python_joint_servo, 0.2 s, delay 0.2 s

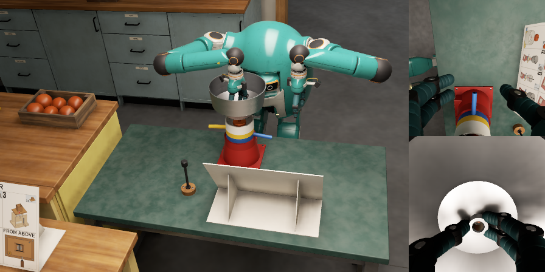R joints 113 50 -62 121 106 -98 -62, 360 -49 1007, 0 0 -100, -94 34 0, 15, tips 0 -17 145, 12 16 146, -12 15 146. L joints 102 77 -48 129 -67 104 81, 358 196 1036, 0 0 -100, 100 0 0, 62, tips 0 40 146, 12 -39 147, -12 -39 146. Torso joints 422. Base. Camera 1904 439 2101, -73 -31 -60, -32 94 -9
right.servo_j([1.977, 0.870, -1.075, 2.105, 1.848, -1.717, -1.085])
right.gripper.move(0.015)
right.move_thumb(0.000, -0.017, 0.145)
right.move_index(0.012, 0.016, 0.146)
right.move_middle(-0.012, 0.015, 0.146)
left.servo_j([1.782, 1.341, -0.833, 2.250, -1.165, 1.807, 1.407])
left.gripper.move(0.062)
left.move_thumb(0.000, 0.040, 0.146)
left.move_index(0.012, -0.039, 0.147)
left.move_middle(-0.012, -0.039, 0.146)
torso.move(0.422)
base.move(0.000, 0.000, 0.000)

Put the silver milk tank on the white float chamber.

right.servo_j([1.917, 0.860, -1.099, 2.121, 1.794, -1.676, -1.087])
right.gripper.move(0.000)
right.move_thumb(0.000, 0.010, 0.131)
right.move_index(0.012, -0.006, 0.137)
right.move_middle(-0.012, -0.006, 0.137)
left.servo_j([1.782, 1.342, -0.833, 2.251, -1.165, 1.806, 1.407])
base.move(0.000, 0.000, 0.001)
